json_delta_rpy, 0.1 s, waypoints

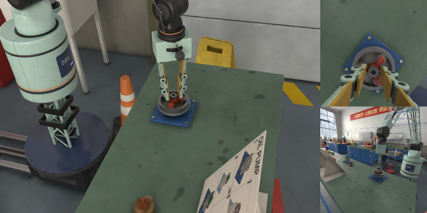R 734 -240 100, 0 0 -100, -88 -48 0, 38. Camera 1037 -1242 952, -25 71 -66, 95 29 -5

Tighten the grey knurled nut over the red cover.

{"arm": {"position": {"x": 0.0, "y": 0.0, "z": 1.0}, "rotation": {"roll": 0.0, "pitch": 0.0, "yaw": 21.0}}}
